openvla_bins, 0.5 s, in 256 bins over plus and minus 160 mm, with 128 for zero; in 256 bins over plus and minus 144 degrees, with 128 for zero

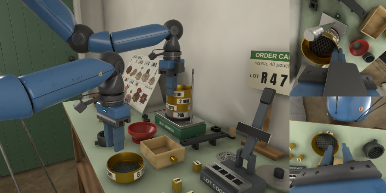R -86 136 593, 2 96 27, -69 -18 70, 30. L 102 -18 792, 2 96 27, -74 20 -65, 4. Base. Camera 361, -2 -96 -27

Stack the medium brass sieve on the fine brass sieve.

128 128 128 128 128 128 81 128 127 128 128 128 128 69 128 128 128
